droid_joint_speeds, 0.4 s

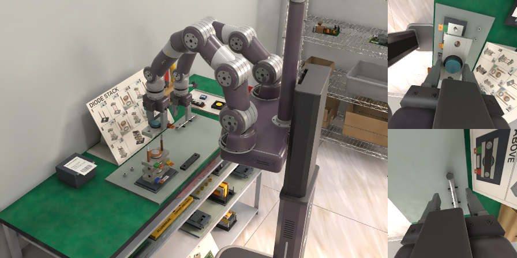R joints 9 50 24 84 1 22 -89, 475 -256 78, 0 0 -100, 98 -19 0, 63. L joints -13 11 32 98 1 39 92, 413 108 267, 0 -1 -100, 99 -17 0, 51. Torso joints 836. Base. Camera -354 1568 1324, 32 -77 -55, -92 -39 0

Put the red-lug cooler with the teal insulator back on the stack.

[0.00, 0.00, 0.00, 0.00, 0.00, 0.00, 0.00, 0.33, 0.11, 0.06, 0.09, 0.03, 0.00, -0.18, -0.11, 0.56, 0.000, 0.000, 0.000, 0.000]
